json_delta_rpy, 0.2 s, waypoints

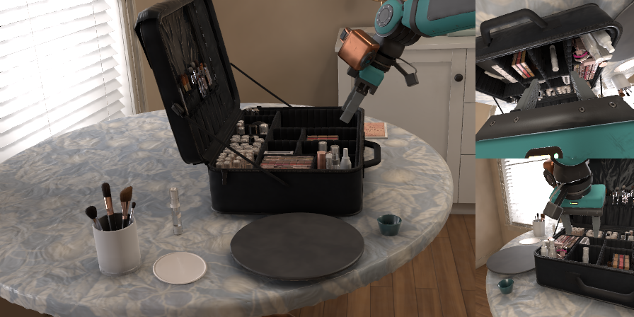R 728 55 188, 35 35 -87, -71 71 0, 62. Camera -291 1004 625, 79 -50 -36, -56 -83 -7

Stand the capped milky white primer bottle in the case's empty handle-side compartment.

{"arm": {"position": {"x": -7.2, "y": -7.6, "z": 35.9}, "rotation": {"roll": -0.4, "pitch": 0.4, "yaw": 0.0}, "grip": 0.84}}
